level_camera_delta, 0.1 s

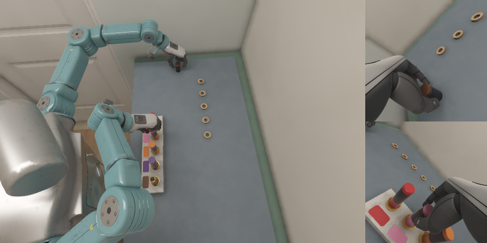R -138 702 307, 8 100 2, 97 -8 23, 15, tips 15 27 124, 15 69 125, 7 45 63. L -44 754 668, 0 100 0, -100 0 -6, 20, tips 15 -22 124, 16 -71 126, 6 -43 74. Base. Camera 799, -3 90 44, 100 3 0

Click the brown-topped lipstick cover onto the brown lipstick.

R499504505502500491511t500491500i500507500m500499506 L500500500500500500501t500500500i500500500m499500500 B500500500
